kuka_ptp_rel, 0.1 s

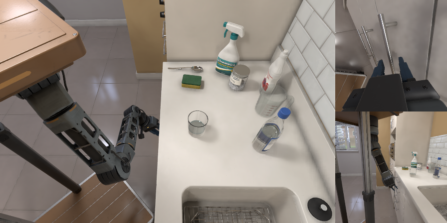R joints -90 -33 42 100 -16 -80 11, 668 -60 53, 43 -44 -79, 56 -56 61, 42. Torso joints 431. Camera 302 -538 1051, 40 45 -80, 72 -69 -3

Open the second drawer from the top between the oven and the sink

PTP_REL {A1 -0.14, A2 0.19, A3 0.38, A4 -0.85, A5 -0.02, A6 0.71, A7 -0.09}
GRIP(32.2)
